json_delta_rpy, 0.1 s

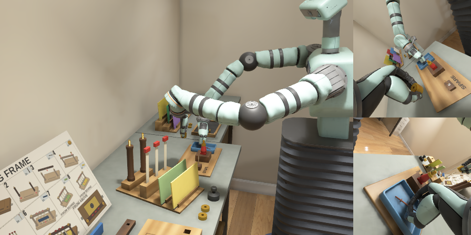R 525 36 24, 8 1 -100, -14 99 0, 0, tips 15 32 91, 16 43 92, 6 36 55. L 556 249 170, 0 0 -100, -17 99 0, 16, tips 13 -25 105, 17 -55 106, 3 -53 105. Base. Camera 202 1492 695, 28 -90 -33, -96 -30 0

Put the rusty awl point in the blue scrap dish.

{"right": {"thumb": {"thumb_x": -0.1, "thumb_y": -1.0, "thumb_z": 0.0}, "index": {"index_x": -0.8, "index_y": 1.0, "index_z": 0.2}}, "left": {"grip": 0.01}}
